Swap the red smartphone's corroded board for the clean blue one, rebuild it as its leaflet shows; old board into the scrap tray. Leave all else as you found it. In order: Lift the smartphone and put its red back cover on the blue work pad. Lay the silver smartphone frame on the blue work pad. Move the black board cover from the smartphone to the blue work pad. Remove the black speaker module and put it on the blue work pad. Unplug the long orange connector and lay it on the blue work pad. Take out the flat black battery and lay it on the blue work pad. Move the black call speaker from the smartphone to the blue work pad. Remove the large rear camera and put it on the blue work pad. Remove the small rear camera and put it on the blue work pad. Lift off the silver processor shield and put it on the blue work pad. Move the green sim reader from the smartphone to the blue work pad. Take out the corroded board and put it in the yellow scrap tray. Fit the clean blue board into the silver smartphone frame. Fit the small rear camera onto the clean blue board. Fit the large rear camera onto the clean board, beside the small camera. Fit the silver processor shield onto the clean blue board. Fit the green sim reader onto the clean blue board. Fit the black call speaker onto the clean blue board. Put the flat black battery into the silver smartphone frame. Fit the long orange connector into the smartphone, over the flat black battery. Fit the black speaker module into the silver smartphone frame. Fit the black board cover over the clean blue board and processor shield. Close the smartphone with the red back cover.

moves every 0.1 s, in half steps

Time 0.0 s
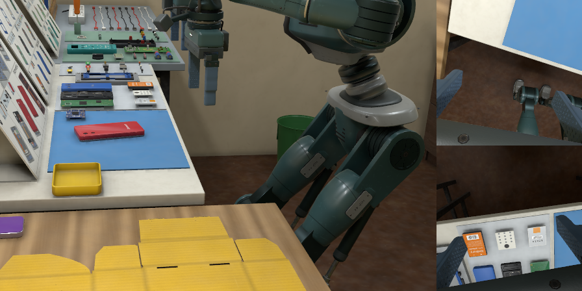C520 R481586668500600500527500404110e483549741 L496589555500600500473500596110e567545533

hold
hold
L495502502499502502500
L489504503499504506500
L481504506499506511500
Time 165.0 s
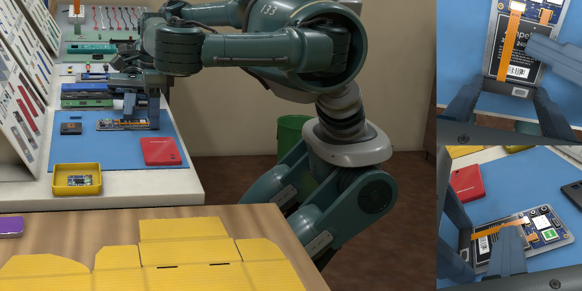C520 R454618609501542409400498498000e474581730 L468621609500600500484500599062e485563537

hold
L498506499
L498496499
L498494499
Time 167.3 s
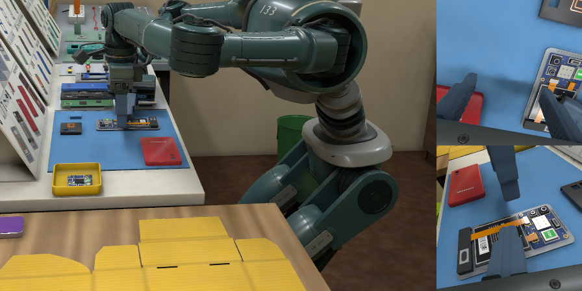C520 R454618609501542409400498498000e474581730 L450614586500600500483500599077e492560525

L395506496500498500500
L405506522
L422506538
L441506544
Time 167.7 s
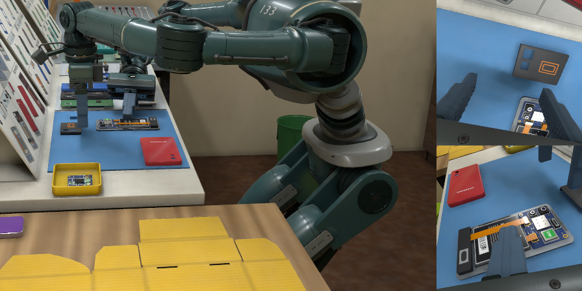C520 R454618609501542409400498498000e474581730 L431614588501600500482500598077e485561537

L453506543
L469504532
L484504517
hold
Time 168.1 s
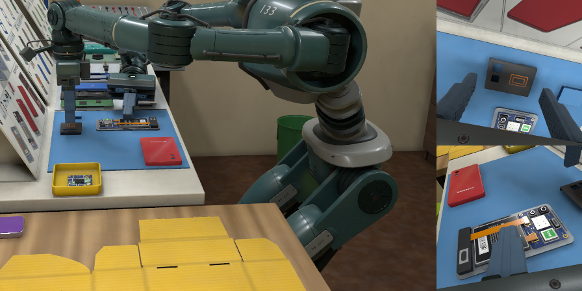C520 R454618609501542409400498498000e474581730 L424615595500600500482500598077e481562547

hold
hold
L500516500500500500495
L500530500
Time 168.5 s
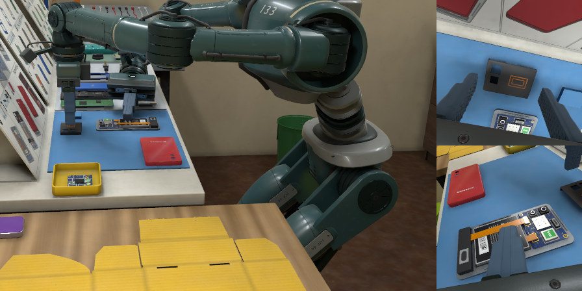C520 R454618609501542409400498498000e474581730 L424616595500600500482500598075e481562547

L500534500
L498528499
L498520499
L497514501
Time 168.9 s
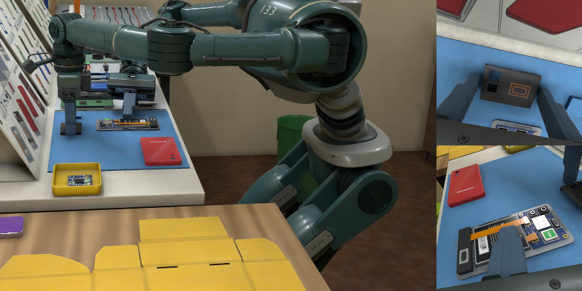C520 R454618609501542409400498498000e474581730 L424622595500600500482500598072e481565546

L497508501
hold
hold
L498502499501500498485
hold
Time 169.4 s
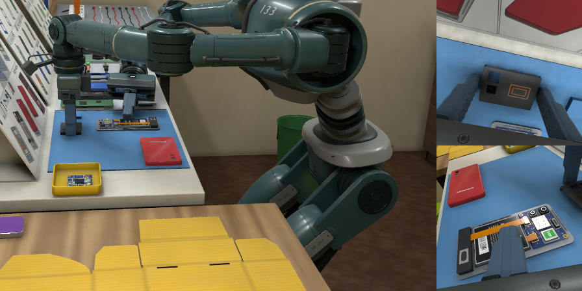C520 R454618609501542409400498498000e474581730 L424622595500600500482500598070e481565547

hold
hold
hold
L498498499
L500492500
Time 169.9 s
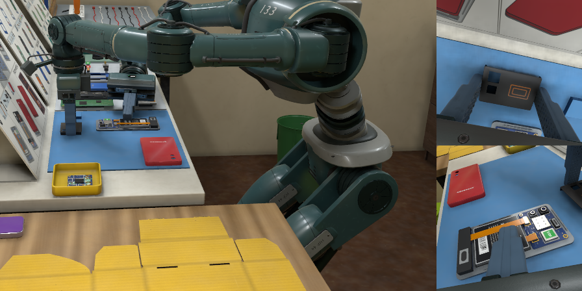C520 R454618609501542409400498498000e474581730 L424622595501600500482500598064e481565547

L514478508
L531468518
L558472532
L578490541500502500500
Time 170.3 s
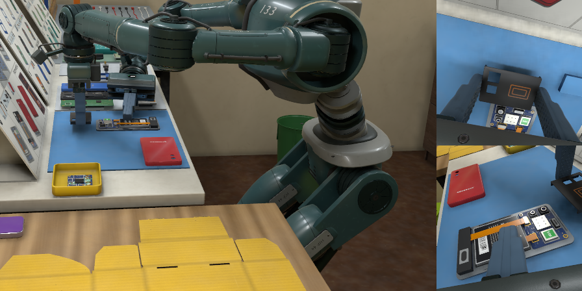C520 R454618609501542409400498498000e474581730 L431616599500600500482500598064e482562544

L571510537e507492483
L552524527e503500493
L526522516e501506498
Le500504500
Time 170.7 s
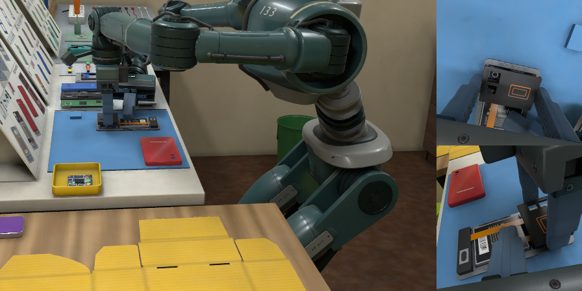C520 R454618609501542409400498498000e474581730 L443619605500600500483500599064e483562542

hold
hold
hold
L496506498
L496510498
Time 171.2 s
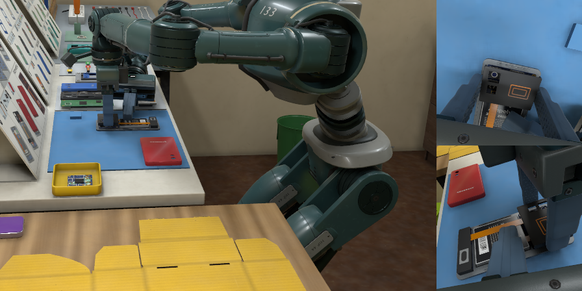C520 R454618609501542409400498498000e474581730 L443620605500600500483500599064e483562542

L497512501
L497510501
L498508499
L497504497500502500500
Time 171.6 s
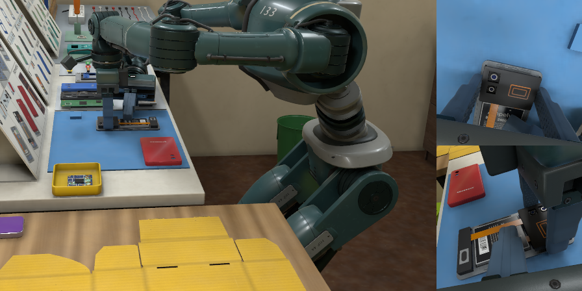C520 R454618609501542409400498498000e474581730 L443621605500600500483500599064e483563542

hold
L498504499
L497510501
L497516501
L498520499
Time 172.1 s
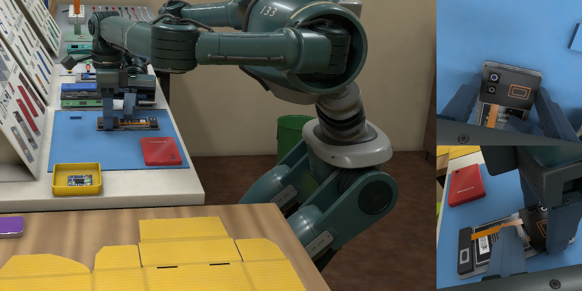C520 R454618609501542409400498498000e474581730 L443621605500600500484500599064e483563542

L498524499
L498526499
L496522498501500498490
L496510498
L496498498
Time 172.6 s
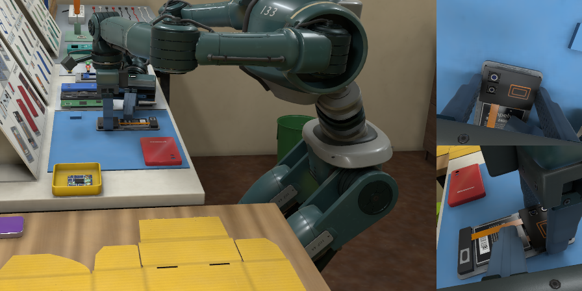C520 R454618609501542409400498498000e474581730 L443621605500600500484500599064e483563542

L496496498
hold
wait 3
L498496499500500500510
L498496499500500500508
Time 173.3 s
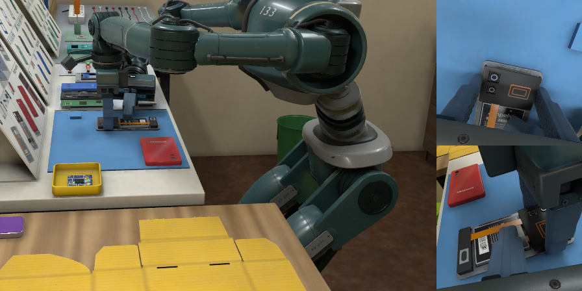C520 R454618609501542409400498498000e474581730 L443621605500600500484500599064e483563542

hold
hold
L497500501
L497498501
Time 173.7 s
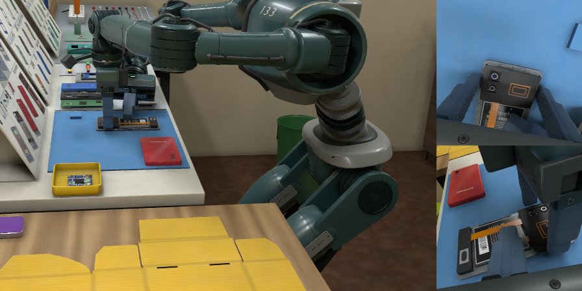C520 R454618609501542409400498498000e474581730 L443620605500600500484500599072e483563542

L497494501
L498490499
R502526505 L504486491501488498500
R502512505 L514482478499466497500
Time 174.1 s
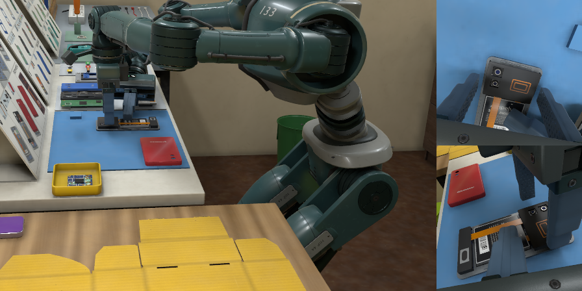C520 R454618610501542409400499498000e474581730 L443618605500600500480500598072e483562541

R501502503 L527484462498448499512
R499492502 L541486450500436500500
R499480508 L554492436500426500500
R496468520 L563494425498418499500
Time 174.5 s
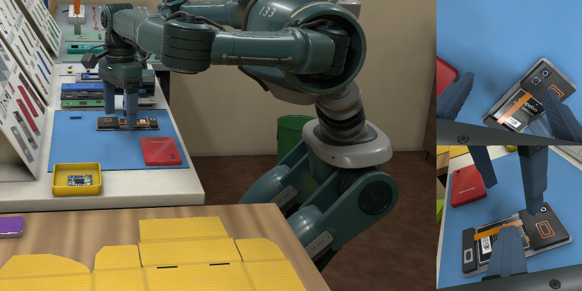C520 R454615611502545411400500498000e474578730 L454615592500600500433500575084e489559530

R491468542 L569498417498412499500
R487476566 L570500415498412499500
R485488574 L567502420499414497500
R488494567500500500500 L560502428501420498500
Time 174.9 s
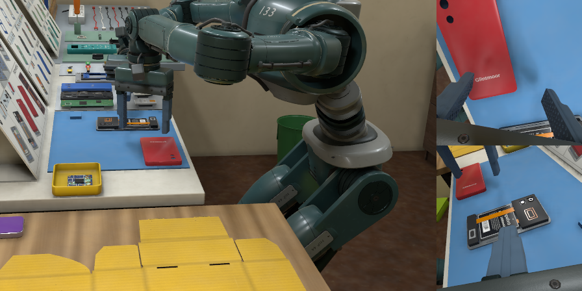C520 R451610624502545411400500498000e482577739 L468615575500600500402500520084e504559512

R492498543 L548502440500430500500
R496500518 L539502451498440499500e553496464
R498502504 L527502468499458497500
L513502486499480497500
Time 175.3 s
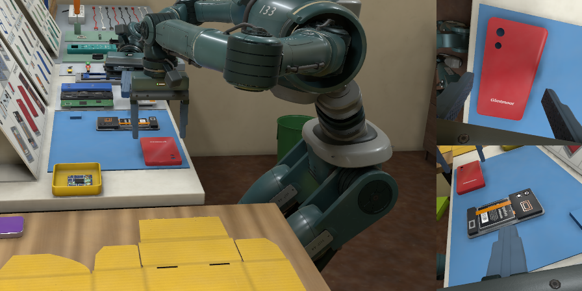C520 R451610628502545411400500498000e486577743 L475615566500600501402500483084e516559504

hold
hold
hold
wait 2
L503500499
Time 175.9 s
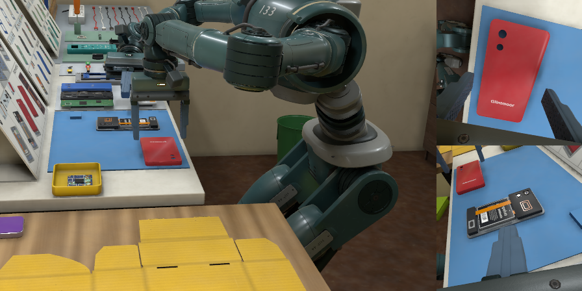C520 R451610628502545411400500498000e486577743 L476615566501600500402501482084e516559504

hold
hold
hold
L499516502500500500497
L499530502
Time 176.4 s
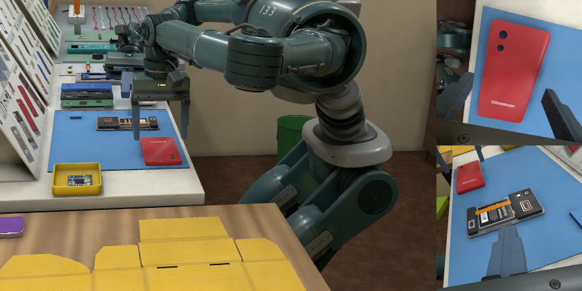C520 R451610628502545411400500498000e486577743 L476616566501600500402501482082e516559504

L502532501500498500500
L502526501
L500520500
L498512499
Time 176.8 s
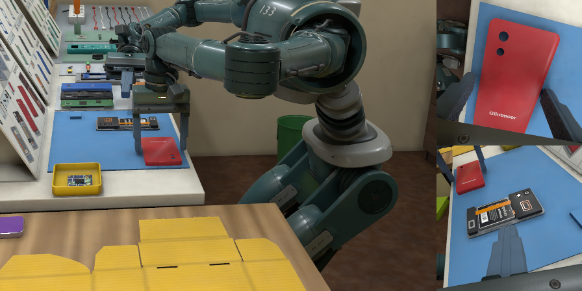C520 R451610628502545411400500498000e486577743 L476621567501600500402501481081e515562504

L500506500
hold
hold
hold
L500500500500500500480
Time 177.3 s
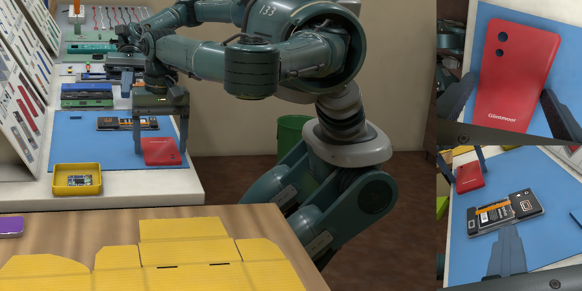C520 R451610628502545411400500498000e486577743 L476623566501600500402501481081e515562504

hold
hold
hold
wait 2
L500498500
